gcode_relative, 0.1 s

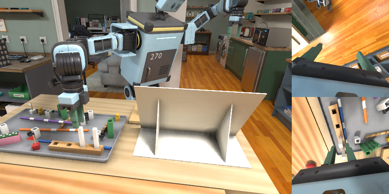R 430 -694 995, 1 0 -100, -70 72 -1, 30. L 347 430 1230, 0 0 -100, 0 100 0, 110. Base. Camera 1022 -858 1339, -72 57 -40, 62 79 1

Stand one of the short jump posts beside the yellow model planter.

T1 G91 G1 X0.2 Y0.5 Z-3.5
